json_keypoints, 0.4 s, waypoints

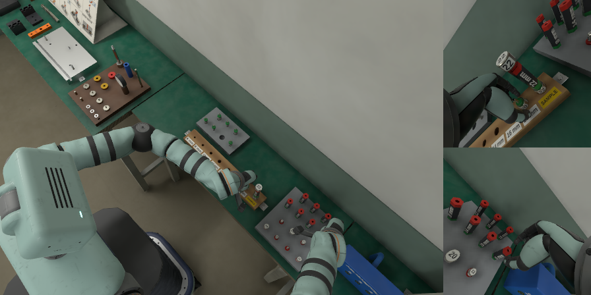R 601 -404 902, 0 0 -100, 100 0 0, 19, tips 13 17 104, 13 61 105, 5 37 63. L 552 -124 839, 0 0 -100, -100 1 0, 21, tips 12 -16 104, 13 -63 105, 5 -37 62. Base. Camera 245 -326 1836, 31 33 -89, 72 -69 0
{"right": {"points": [600.8, -403.9, 1022.2, 581.0, -403.6, 902.3, 620.1, -403.6, 902.2], "thumb": [12.8, 17.2, 104.1], "index": [13.0, 61.2, 104.9], "middle": [5.3, 36.5, 62.9]}, "left": {"points": [552.2, -124.3, 959.1, 531.8, -124.1, 839.1, 573.0, -124.4, 839.1], "thumb": [12.4, -15.9, 104.3], "index": [12.6, -62.8, 105.4], "middle": [5.5, -36.6, 62.0]}, "base": [0.0, 0.0, 0.000]}

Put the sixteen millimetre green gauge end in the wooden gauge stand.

{"right": {"points": [600.6, -403.9, 1022.2, 580.9, -403.7, 902.2, 620.0, -403.7, 902.2], "thumb": [13.0, 17.0, 104.1], "index": [12.9, 61.6, 105.0], "middle": [5.5, 36.6, 62.9]}, "left": {"points": [556.5, -115.6, 1006.5, 538.0, -115.5, 886.5, 575.3, -115.8, 886.5], "thumb": [12.4, -18.1, 104.3], "index": [12.8, -60.5, 105.4], "middle": [4.5, -36.6, 62.1]}, "base": [-0.1, 0.2, 0.000]}
